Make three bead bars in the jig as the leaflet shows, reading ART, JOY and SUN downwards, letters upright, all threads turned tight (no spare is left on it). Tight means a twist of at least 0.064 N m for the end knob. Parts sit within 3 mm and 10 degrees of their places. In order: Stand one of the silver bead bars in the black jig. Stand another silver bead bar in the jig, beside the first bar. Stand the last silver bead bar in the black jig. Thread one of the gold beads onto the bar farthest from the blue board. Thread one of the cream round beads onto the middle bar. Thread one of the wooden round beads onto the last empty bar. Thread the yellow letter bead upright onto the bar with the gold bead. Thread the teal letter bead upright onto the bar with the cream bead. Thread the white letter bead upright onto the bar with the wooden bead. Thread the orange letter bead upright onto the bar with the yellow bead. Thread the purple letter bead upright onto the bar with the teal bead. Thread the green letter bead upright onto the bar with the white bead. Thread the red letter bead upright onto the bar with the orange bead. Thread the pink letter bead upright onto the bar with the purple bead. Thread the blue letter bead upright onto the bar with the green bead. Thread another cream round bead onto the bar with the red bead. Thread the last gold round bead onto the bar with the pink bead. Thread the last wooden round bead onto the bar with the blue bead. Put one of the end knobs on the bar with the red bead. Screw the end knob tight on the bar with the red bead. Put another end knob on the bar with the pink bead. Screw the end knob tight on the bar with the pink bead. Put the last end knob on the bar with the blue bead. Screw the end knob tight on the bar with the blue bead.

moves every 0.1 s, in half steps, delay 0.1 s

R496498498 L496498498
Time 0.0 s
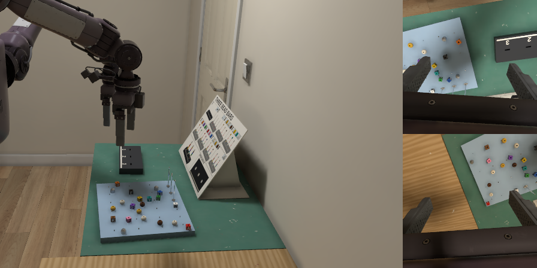C521 R461613518500600500507500600110e398520468 L437632600500600500507500600110e372542631

R496492498 L497492499
R498480497e503486505 L497478499e503480498
R499464498e505468504 L498462497e504464500
R496452498e504460502 L498452497e504456500
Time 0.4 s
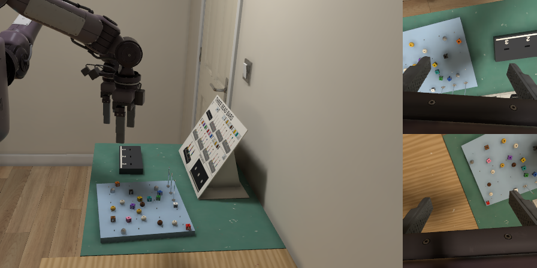C521 R462610518500600500507500600110e397518468 L437629600500600500507500600110e372541631

R496450498e502460503 L496450498e503456498
R498454497e503462505 L497454499e503456498
R499468498e508466505 L497468499e507462500
R497486499e508480505 L497484499e508476502
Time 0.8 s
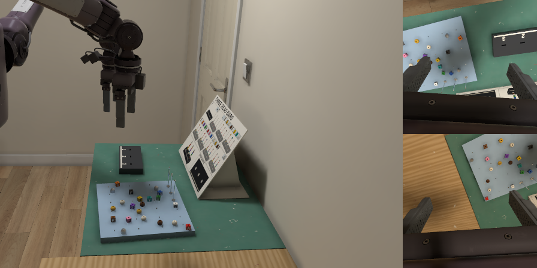C521 R461600518500600500507500600110e397509468 L437619600500600500507500600110e371531631

hold
hold
hold
hold
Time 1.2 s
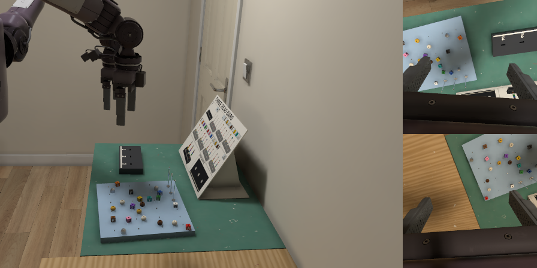C521 R462599518500600500507500600110e398506468 L437618600499600500507501600110e372528631

hold
B500504505
R498498497 B501511515
B502519527
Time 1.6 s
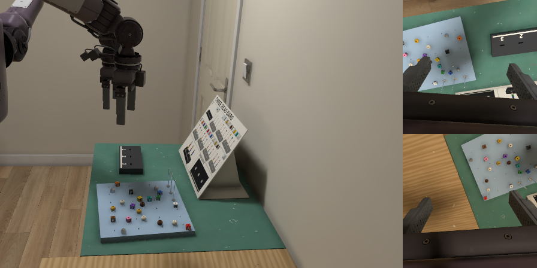C521 R461599520500600500506500600110e398506469 L436618601500600500506500600110e371528632

B502527539
B502535549
B503542557
L495500503 B503546564
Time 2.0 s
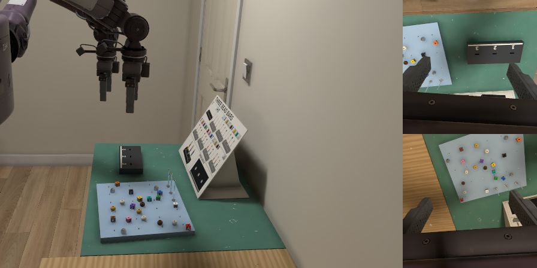C521 R461599548500600500493500600110e404506487 L426618626500600500493500600110e359528646

B502550570
B502552574
B502553574
B502553574
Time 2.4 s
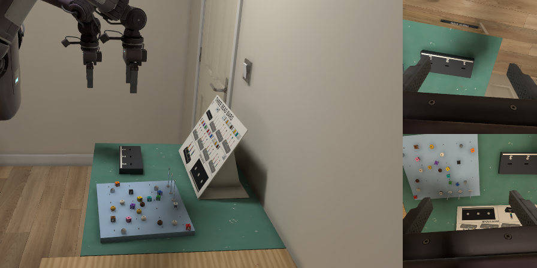C521 R452599596500600500471500596110e410506522 L400618664500600499471501596110e332528668

B502552572
B502548568
B503544563
B503539556
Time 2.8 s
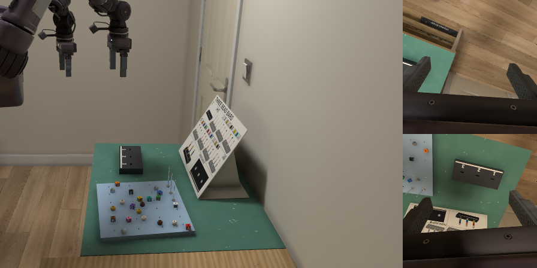C521 R433599640500600499451501587110e407506559 L368618695500600499451501587110e300528684

B502533546
B502525535
B502517524
B501509513
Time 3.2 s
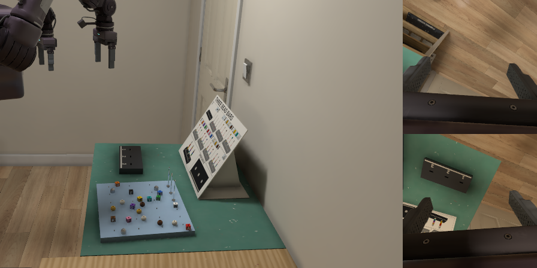C521 R417599664500600499440501580110e402506582 L345618710500600499440501580110e277528691

hold
hold
hold
hold
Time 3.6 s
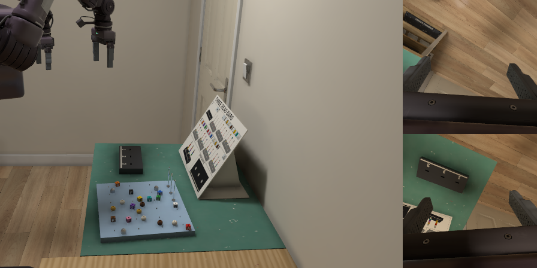C521 R416599666500600500439500579110e401506586 L343618711500600500439500579110e274528692

hold
hold
hold
hold
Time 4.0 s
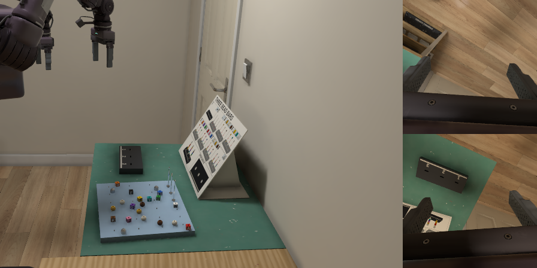C521 R415599667500600499439500579110e400506587 L343618712500600499439501579110e273528692

hold
hold
R505496497502506499500
R517492494504516500500
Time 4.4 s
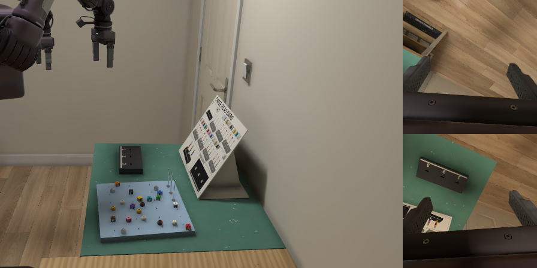C521 R416599666500600500440500580110e401506586 L343618711500600499439500579110e273528692

R532488487507528500500
R547486480508538502500
R559484473511548503500e548506468
R569484464511558503500e558508457
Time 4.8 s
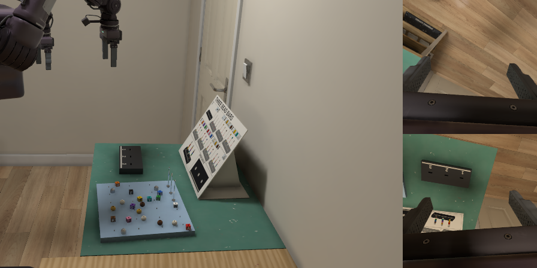C521 R424596664500600505461495592110e405505582 L343618711500600499439501579110e273528692

R579486453512566504500e558510450
R584492443510572505500e559514444
R588498429508578505500e559522440
R589504416506582506500e558528434
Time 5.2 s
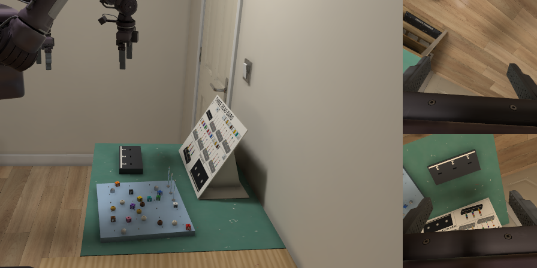C521 R442594653501599513513487598110e418507570 L343618711500600499439501579110e273528692

R583512403503582508500e555532430
R578518395501582509500e552536428
R568528387498580508500e545542429
R557532384495576508500e539546431
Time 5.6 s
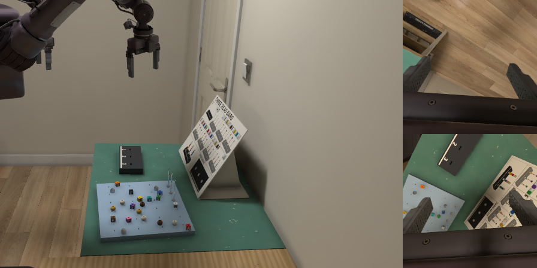C521 R461598632504599514570488571110e431514553 L343618711500600499439501579110e273528692

R544534385494572509500e531546436
R532534393493564507500e523544443
R523534401490556506500e518542449
R513530412490548506500e514538458
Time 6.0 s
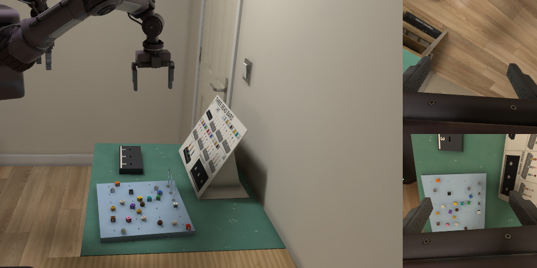C521 R471606608503600507596495526110e438524537 L343618711500600499439501579110e273528692

R507524428492540505500e509530466
R501518445493530504500e506522475
R497514462495520503500e505516485
R499506479
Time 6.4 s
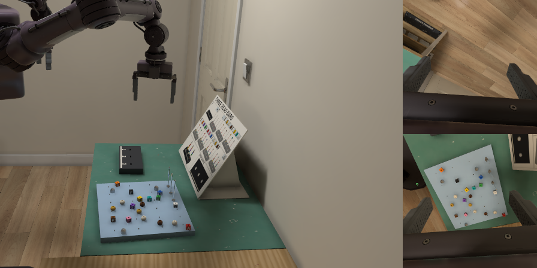C521 R473611594500600501600500498110e440532527 L343618711500600499439500579110e273528692

hold
R498500497
hold
R499498498500502500500
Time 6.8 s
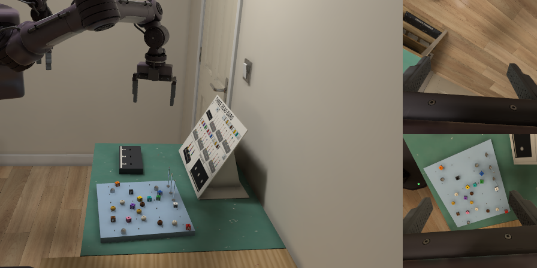C521 R473612592500600500600500496110e441533526 L343618711500600499439500579110e273528692

R500504500500502500460
R506522501499500498460
R513546502499498498460
R523570502
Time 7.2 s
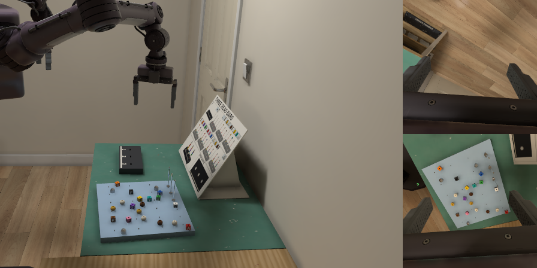C521 R474615593500600499600500496106e441533527 L343618711500600499439500579110e273528692

R528588504502500499460
R530598507502500499460
R530602507502500499460e528554530
R532602506502500499470e529568527
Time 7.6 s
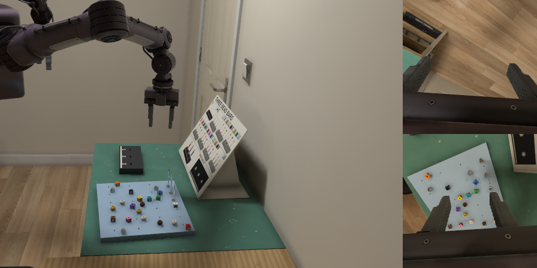C521 R480635594500600499600500496048e446540532 L343618711500600499439500579110e273528692

R531598504e526572526
R528590504e521566530
R524580504e515558528
R514566503e510546524
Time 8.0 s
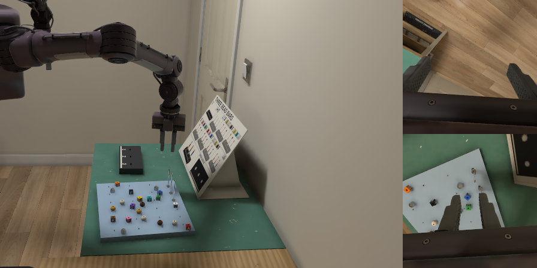C521 R487657596500600499600500496025e451555537 L343618711500600500439500579110e273528692

R507550503
R503534501
R501520497
R499508498
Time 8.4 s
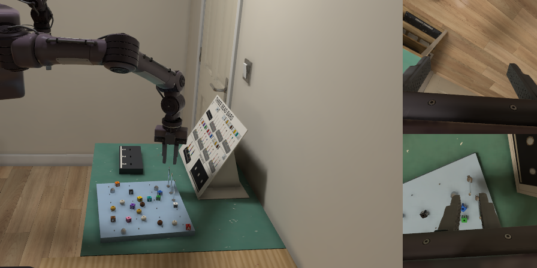C521 R489667596500600500600500496025e453562541 L343618711500600499439500579110e273528692

hold
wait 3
R498498497
R496496498
hold
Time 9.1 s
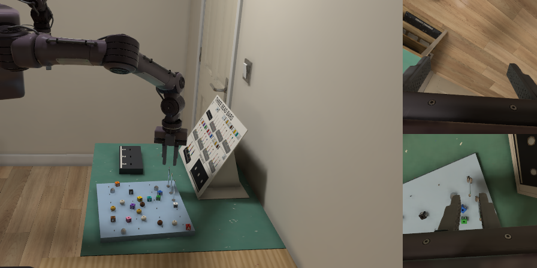C521 R489668596500600500600500496025e453563541 L343618711500600499439500579110e273528692

hold
hold
R499516498
R499534498
R499546498
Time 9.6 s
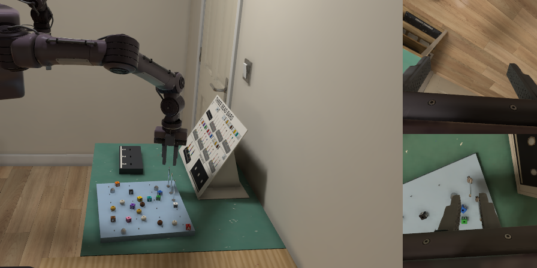C521 R489669596501600500600500496025e453563541 L343618711500600499439500579110e273528692

R500548500500500500500
R499542498
R497530499
R497514499
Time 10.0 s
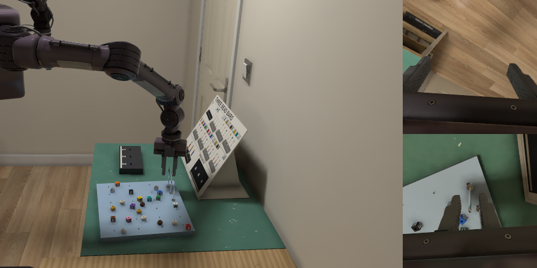C521 R489679596500600500600500496025e453568545 L343618711500600499439500579110e273528692

hold
hold
R499498498500500500475
hold
hold
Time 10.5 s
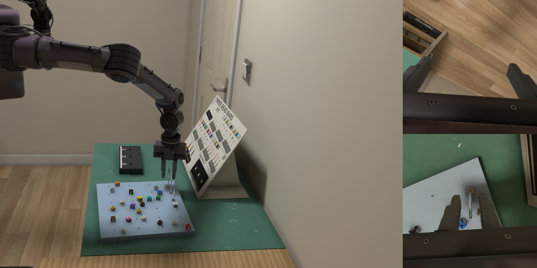C521 R489681596500600500600500496025e453570545 L343618711500600499439500579110e273528692

hold
hold
hold
R499494498
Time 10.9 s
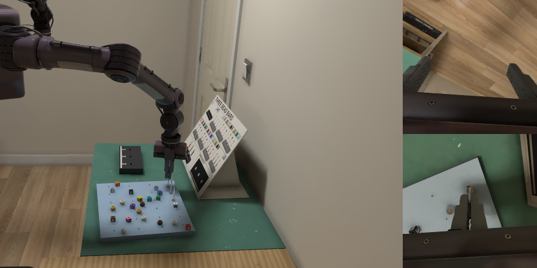C521 R489681597500600500600500496002e453570545 L343618711500600499439500579110e273528692

R499476498
R497456499
R489448512
R479452530
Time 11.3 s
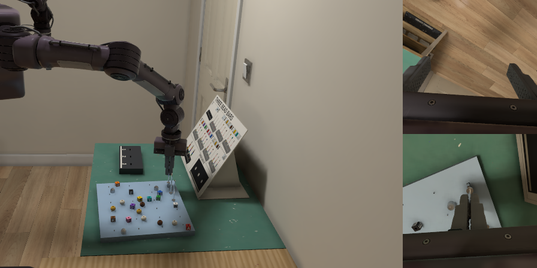C521 R489676597500600500600500496002e453567544 L343618711500600499439500579110e273528692

R464468555500502500500
R449486581500504500500
R439496592498504501500
R437496596500504500500
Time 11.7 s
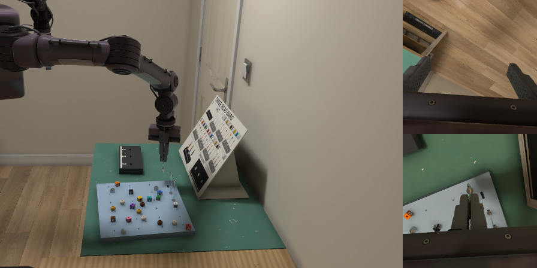C521 R481669608500600500600500494002e453565549 L343618711500600500439500579110e273528692

R439492595e494500577
R439492592501502502500
R440490594501504502500
R439492595502504499500
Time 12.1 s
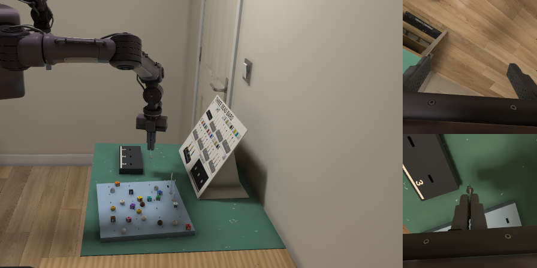C521 R468668630500600500600500492002e452565565 L343618711500600499439500579110e273528692

R440490594502504499500
R441488591
R444488584500502500500
R450490576
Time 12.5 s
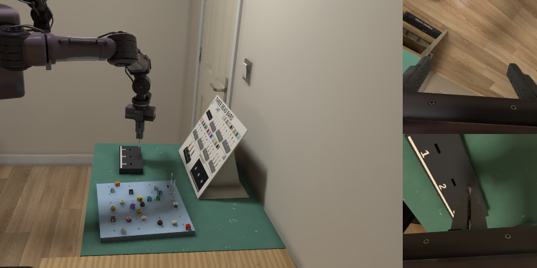C521 R454666651500600500599500489002e446567583 L343618711500600499439500579110e273528692

R460500560502502499500
R470512542
R485520521 L500498496
R494520506
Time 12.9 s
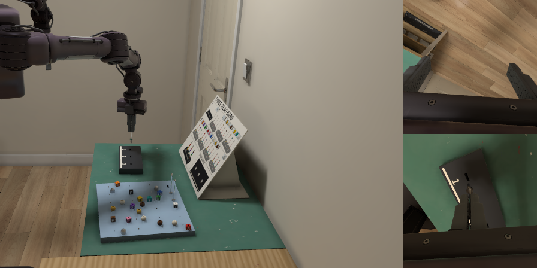C521 R445667665500600500599500488002e437570596 L343618711500600499439500579110e273528692

R499510498
R500502496500500500500
hold
hold
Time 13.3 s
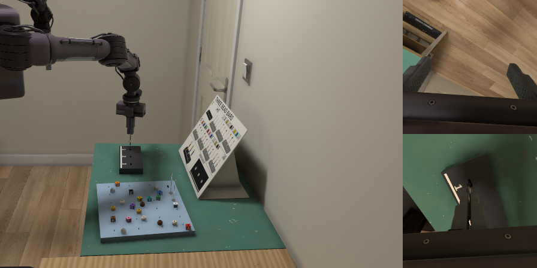C521 R444670666500600500599500488002e436572598 L343618711500600499439500579110e273528692

hold
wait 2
R501500494
hold
hold
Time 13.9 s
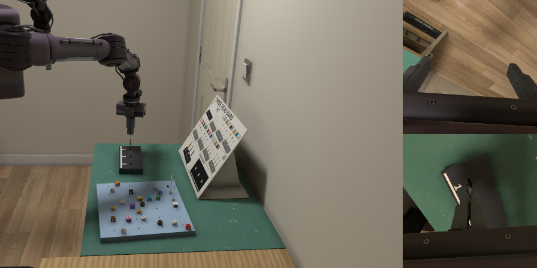C521 R444670666500600500599500488002e436572598 L343618711500600499439500579110e273528692

R498498497
hold
R498504497
R501514497
R501518497
R499514498
